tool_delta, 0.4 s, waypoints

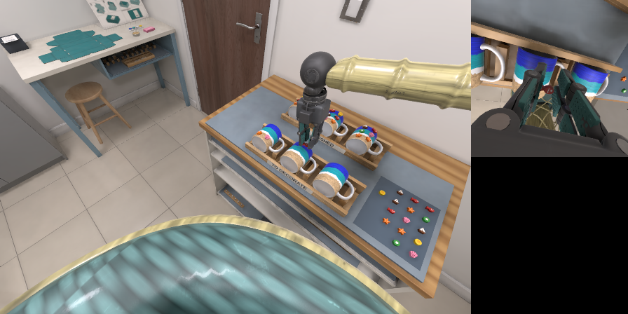R 249 486 444, 16 97 -16, 70 -22 -68, 21. Base. Camera 1438, 0 80 61, 100 0 0

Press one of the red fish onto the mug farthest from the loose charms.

R494376472488500500479 B500500500
